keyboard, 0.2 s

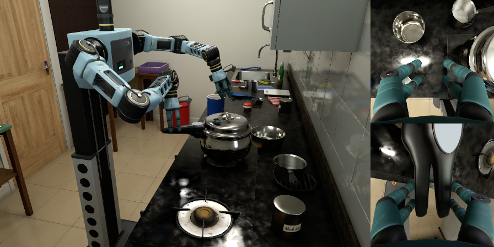R -51 489 1122, 12 93 -34, 4 -35 -94, 68, tips 19 -41 131, 19 43 131, -19 40 131, -19 -41 131. L 205 410 1357, 39 91 -11, -27 0 -96, 40, tips 19 28 131, 19 -28 131, -19 -29 131, -19 28 131. Base. Camera 735, 0 38 92, 100 1 0

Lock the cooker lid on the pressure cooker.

R> x37 thumb 0 20 -3 index 0 -28 -5 middle 0 -23 -5 ring 0 23 -5
